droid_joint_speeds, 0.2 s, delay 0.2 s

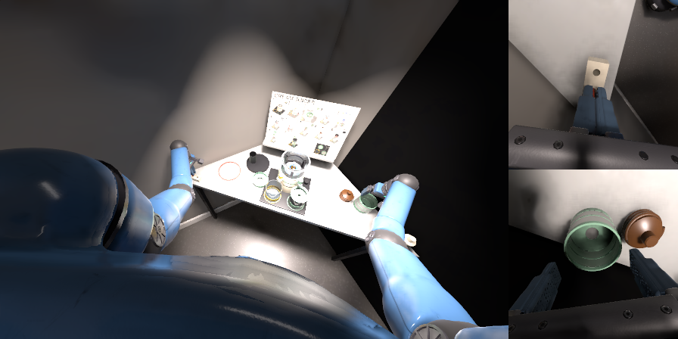R joints 23 34 53 3 -76 -13, 632 -440 919, 20 -4 -98, 18 98 0, 94. L joints 38 30 53 -1 -83 50, 495 542 872, 0 1 -100, -100 3 0, 5. Torso joints 801. Base. Camera 98 23 1715, 53 18 -83, 32 -95 0

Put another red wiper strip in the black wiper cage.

[0.00, 0.00, -0.01, 0.00, 0.00, 0.00, 0.00, -0.07, -0.12, 0.69, -0.01, -0.59, -0.02, 1.00, 0.000, 0.000, 0.000, 0.00]
